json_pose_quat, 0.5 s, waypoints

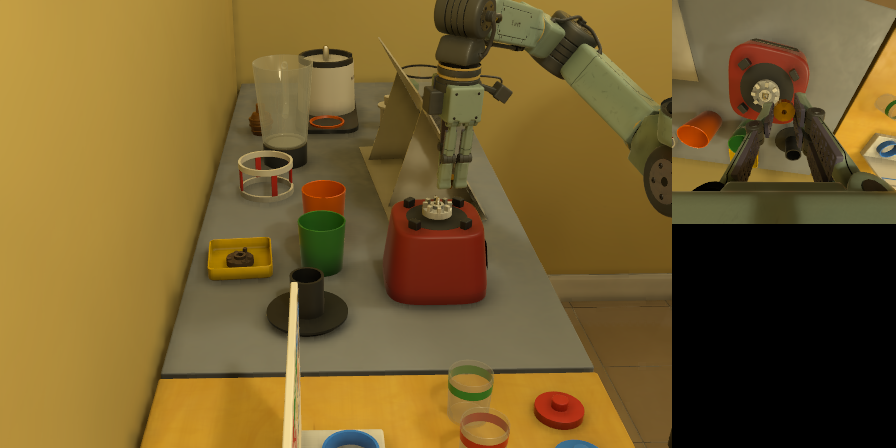R 591 16 211, 4 1 -100, -39 92 0, 25. Base. Camera 563 1190 700, 15 -88 -45, -99 -17 0
{"arm": {"position": [0.591, 0.016, 0.211], "rotation": [0.019, -0.199, 0.980, 0.003], "gripper": 0.025}, "base": [0.000, 0.000, 0.000]}

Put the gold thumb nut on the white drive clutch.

{"arm": {"position": [0.606, -0.012, 0.185], "rotation": [0.002, -0.221, 0.975, 0.000], "gripper": 0.014}}
